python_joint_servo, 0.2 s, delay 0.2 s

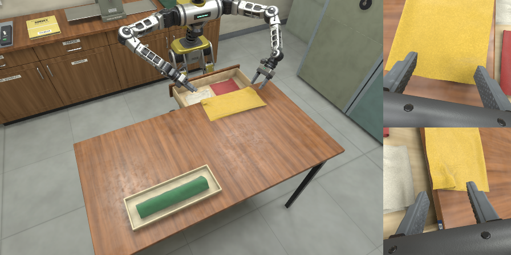R joints 95 75 -126 115 105 -8 94, 455 -221 879, 55 60 -58, 74 -2 68, 53. L joints 94 39 -122 70 -29 43 -102, 566 164 870, 16 -64 -75, -96 6 -26, 80. Torso joints 391. Base. Camera 1465 -711 1845, -59 28 -76, 42 91 1
right.servo_j([1.661, 1.301, -2.200, 2.007, 1.830, -0.137, 1.640])
right.gripper.move(0.053)
left.servo_j([1.640, 0.686, -2.135, 1.227, -0.508, 0.759, -1.776])
left.gripper.move(0.080)
torso.move(0.391)
base.move(0.000, 0.000, 0.000)

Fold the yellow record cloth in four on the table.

right.servo_j([1.700, 1.391, -2.236, 2.102, 1.548, -0.146, 1.843])
right.gripper.move(0.060)
left.servo_j([1.568, 0.421, -2.131, 0.762, -0.419, 1.128, -1.686])
left.gripper.move(0.100)
